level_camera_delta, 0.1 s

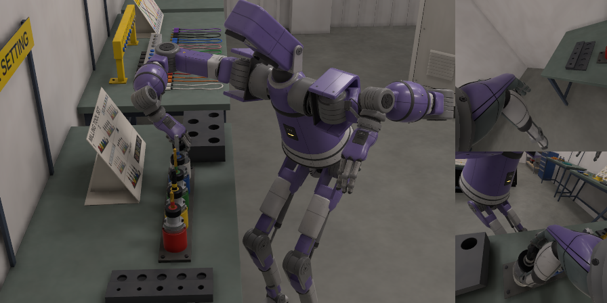R -190 1060 1886, 5 92 38, 83 18 -54, 55, tips 15 11 125, 24 82 125, 6 81 126, -10 42 60. L 322 895 1391, 0 100 0, 55 0 83, 96, tips 15 12 123, 21 -106 124, 4 -106 125, -13 -107 122. Base. Camera 1217, -1 50 86, 100 1 0

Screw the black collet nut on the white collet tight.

R501500500500445500499t500501500i499500500m500500500r500499505 L500500500 B500500500
